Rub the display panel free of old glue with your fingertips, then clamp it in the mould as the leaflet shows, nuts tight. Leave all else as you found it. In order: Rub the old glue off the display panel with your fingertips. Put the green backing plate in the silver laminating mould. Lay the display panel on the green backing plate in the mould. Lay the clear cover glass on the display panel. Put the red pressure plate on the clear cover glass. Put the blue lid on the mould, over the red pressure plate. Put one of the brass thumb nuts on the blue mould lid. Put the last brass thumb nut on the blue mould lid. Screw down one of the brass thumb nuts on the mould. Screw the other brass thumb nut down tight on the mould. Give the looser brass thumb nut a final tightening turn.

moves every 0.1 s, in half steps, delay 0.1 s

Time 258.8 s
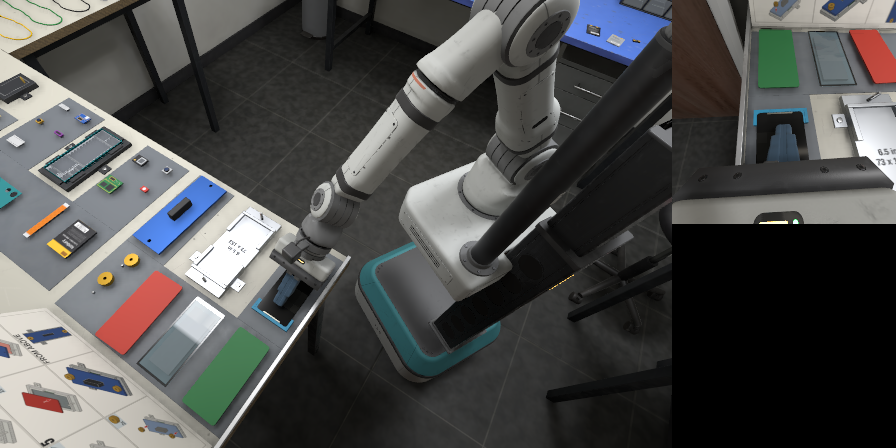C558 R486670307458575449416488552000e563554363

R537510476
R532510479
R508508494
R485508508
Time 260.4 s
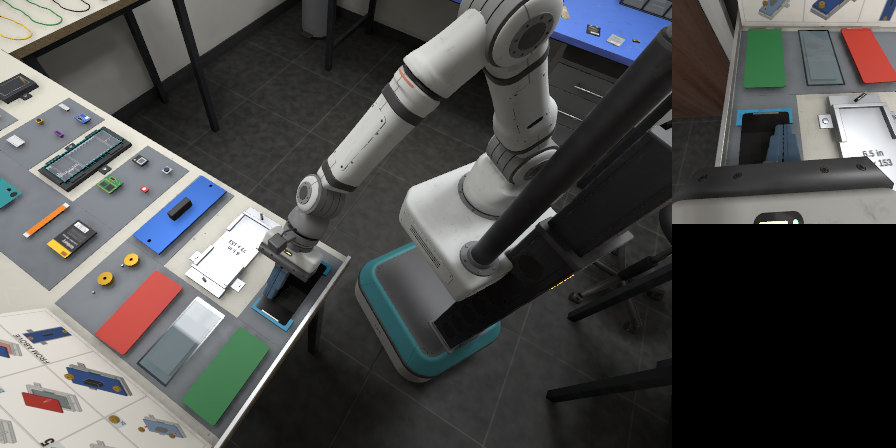C558 R480670311459575448415490552000e560556365

R538508474
R539508475
R537508476
R539508475
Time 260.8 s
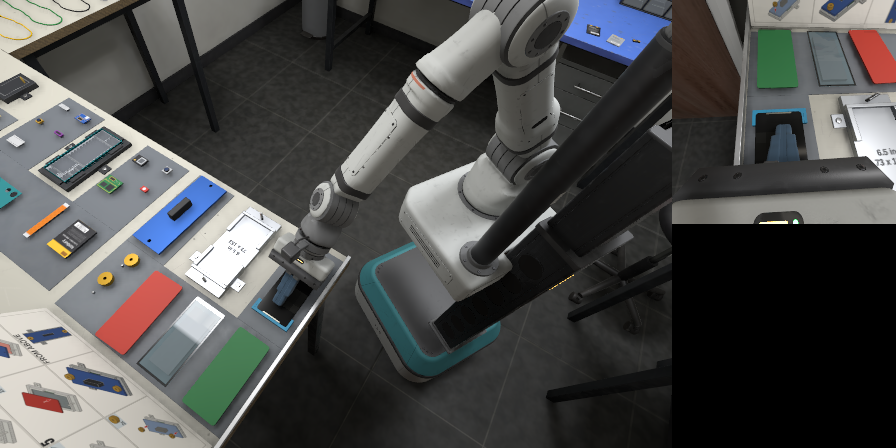C558 R485670307458575449416489552000e563554363

R542510473
R539510477
R516510490
R490508505
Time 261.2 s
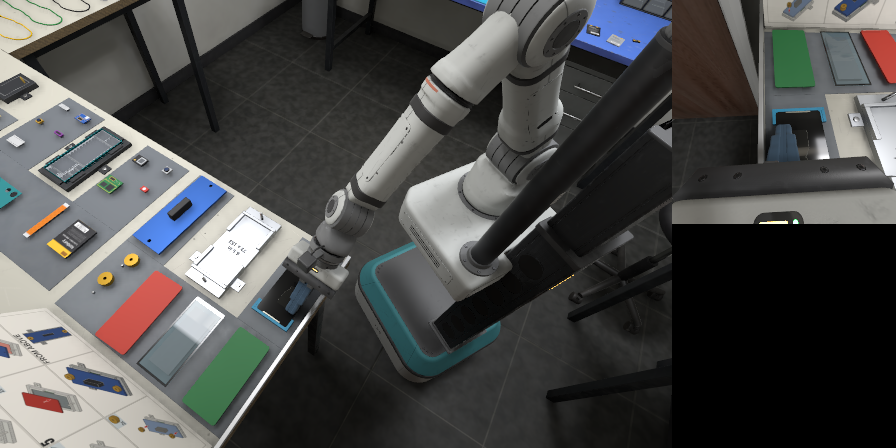C558 R492670303458575449416488552000e566553361

R472508514
R464508520
R459508523
R454508525
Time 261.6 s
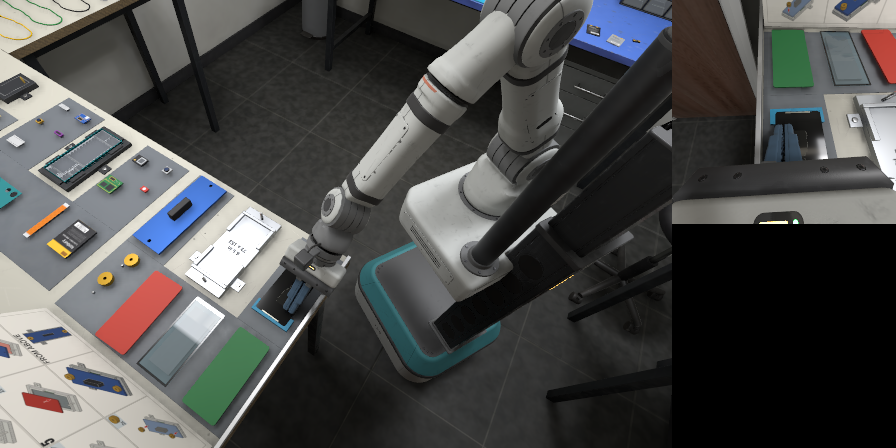C558 R490670304460575448415490551002e564554362

R454508525
R455508523
R455508523
R457508522
